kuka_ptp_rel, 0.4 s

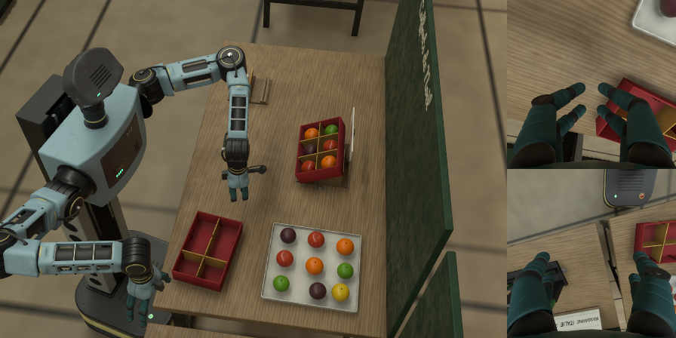R joints -3 119 11 117 -61 83 119, 387 -352 238, 0 0 -100, 0 100 0, 112, tips 19 -66 131, 19 66 131, -19 66 131, -19 -66 131. L joints 102 41 -108 112 -85 77 10, 426 128 100, 0 -1 -100, 52 -86 1, 16, tips 19 16 131, 19 -16 131, -19 -16 131, -19 16 131. Torso joints 699. Base. Camera 859 -834 1581, -23 57 -79, 92 38 1

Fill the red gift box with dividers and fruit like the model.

R: PTP_REL {A1 -0.01, A2 0.05, A3 0.08, A4 -0.07, A5 0.08, A6 0.07, A7 -0.03}
L: PTP_REL {A1 2.16, A2 16.24, A3 -2.30, A4 1.90, A5 -1.14, A6 2.22, A7 -3.00}
